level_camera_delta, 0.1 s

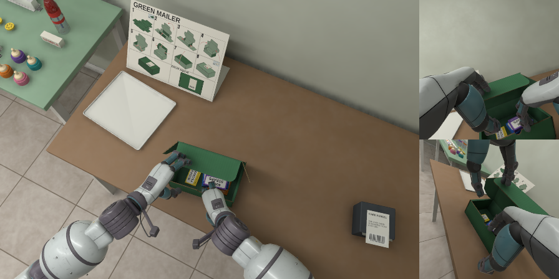R 13 1160 240, 0 100 4, -23 -4 97, 81, tips 21 8 153, 30 108 154, 6 110 154. L -87 1054 323, 48 81 33, -29 51 -81, 80, tips 22 -7 153, 30 -108 155, 6 -108 154. Base. Camera 1260, 0 92 40, 100 0 0

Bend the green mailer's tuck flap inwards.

R501510501496500500505t500499500i501500500m500508502 L501504504498500500497t500500500i500500500m499508500 B500500500
